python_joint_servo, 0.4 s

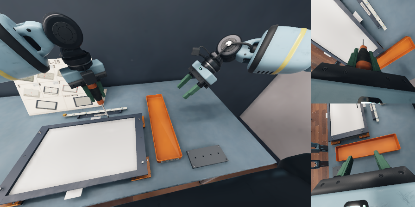R joints 140 53 -116 97 -41 60 118, 516 -195 215, 1 64 -77, 100 0 1, 62. L joints 127 32 -86 92 101 -100 93, 520 152 233, 0 0 -100, 53 -85 0, 29. Torso joints 430. Base. Head -10 45. Camera 181 -14 493, 70 -13 -70, -18 -98 0
right.servo_j([2.452, 0.928, -2.030, 1.698, -0.709, 1.049, 2.061])
right.gripper.move(0.062)
left.servo_j([2.212, 0.555, -1.505, 1.598, 1.763, -1.742, 1.626])
left.gripper.move(0.029)
torso.move(0.430)
base.move(0.000, 0.000, 0.000)
head.move(-0.178, 0.780)

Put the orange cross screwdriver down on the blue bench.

right.servo_j([2.452, 0.866, -2.026, 1.716, -0.714, 0.993, 2.117])
left.servo_j([2.061, 0.470, -1.385, 1.597, 1.768, -1.491, 1.166])
left.gripper.move(0.000)
torso.move(0.429)
